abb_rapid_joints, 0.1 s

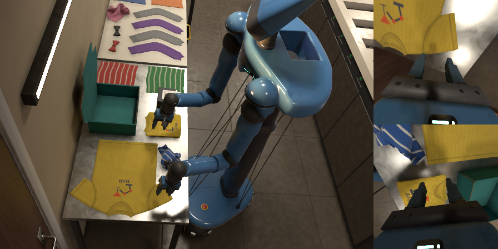R joints -28 1 117 -6 -107 116, 429 -55 133, 21 0 -98, 98 0 21, 50. L joints 21 -3 117 5 -103 70, 429 333 113, 21 0 -98, -98 0 -21, 50. Torso joints 733. Base. Camera 611 1083 1653, -18 -59 -79, -98 12 13
T_ROB_R: MoveAbsJ [-27.9,1.2,116.7,-5.8,-107.1,115.6], vmax, fine, tool0;
T_ROB_R: g_MoveTo 49.7;
T_ROB_L: MoveAbsJ [21.3,-2.6,117.2,4.5,-103.1,70.2], vmax, fine, tool0;
T_ROB_L: g_MoveTo 49.6;
Set_torso [733.0];
Set_base [0.0,0.0,0.0];

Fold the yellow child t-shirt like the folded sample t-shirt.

T_ROB_R: MoveAbsJ [-27.9,1.0,116.9,-5.7,-107.2,115.5], vmax, fine, tool0;
T_ROB_L: MoveAbsJ [21.2,-2.7,117.4,4.5,-103.2,70.3], vmax, fine, tool0;
Set_base [32.2,33.8,-2.2];
